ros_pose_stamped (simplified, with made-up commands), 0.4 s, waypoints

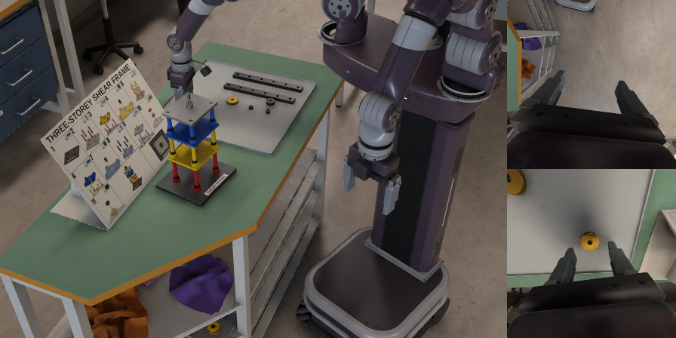R 282 -630 837, 1 0 -100, 87 49 0, 60. L 461 213 1075, 0 0 -100, 0 100 0, 94. Base. Camera 1354 778 2031, -53 -55 -65, -70 71 -2
right_pose: {position: {x: 0.2818, y: -0.6296, z: 0.8365}, orientation: {x: 0.505, y: 0.863, z: 0.001, w: 0.003}}
right_gripper: {position: 0.0601}
left_pose: {position: {x: 0.4615, y: 0.2129, z: 1.0750}, orientation: {x: 0.000, y: -1.000, z: -0.001, w: 0.001}}
left_gripper: {position: 0.0940}
base: {forward: 0.0000, left: 0.0000, turn_left: 0.000}

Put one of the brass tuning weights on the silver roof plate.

right_pose: {position: {x: 0.2784, y: -0.6279, z: 0.7992}, orientation: {x: 0.505, y: 0.863, z: 0.001, w: 0.003}}
left_pose: {position: {x: 0.4615, y: 0.2128, z: 1.0750}, orientation: {x: 0.000, y: -1.000, z: 0.000, w: 0.001}}
